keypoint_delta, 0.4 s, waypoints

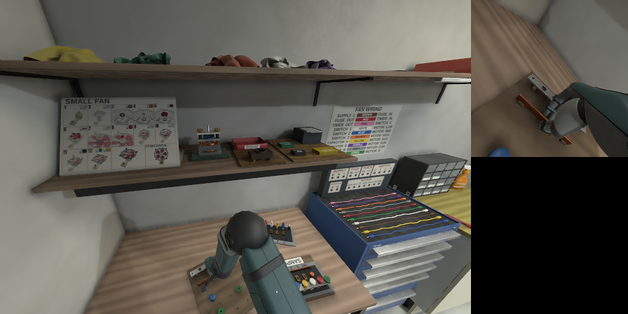R -117 844 492, 2 100 1, -53 0 85, 10, tips 15 34 125, 21 59 126, 5 59 126. Base. Camera 872, 0 39 92, 100 0 0

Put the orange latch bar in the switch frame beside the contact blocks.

R500500500495500508505500492t500507500i500492500m500492500 B500500500
